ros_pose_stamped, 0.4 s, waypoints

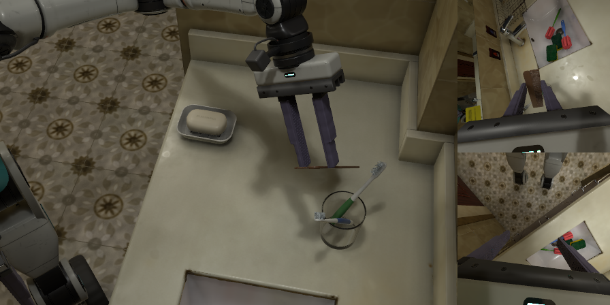R 437 53 289, 0 0 -100, 0 100 0, 128. L 444 603 237, 58 -10 -81, -72 -53 -46, 39. Camera 836 201 1017, -50 30 -81, 55 83 -3
right_pose: {position: {x: 0.4375, y: 0.0525, z: 0.2891}, orientation: {x: 0.000, y: 1.000, z: 0.000, w: 0.001}}
right_gripper: {position: 0.1280}
left_pose: {position: {x: 0.4441, y: 0.6030, z: 0.2366}, orientation: {x: -0.824, y: 0.475, z: -0.291, w: 0.109}}
left_gripper: {position: 0.0388}

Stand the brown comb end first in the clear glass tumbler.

right_pose: {position: {x: 0.4374, y: 0.0525, z: 0.2892}, orientation: {x: 0.000, y: 1.000, z: 0.000, w: 0.001}}
left_pose: {position: {x: 0.4689, y: 0.6107, z: 0.2594}, orientation: {x: -0.870, y: 0.289, z: -0.394, w: 0.070}}
left_gripper: {position: 0.0289}
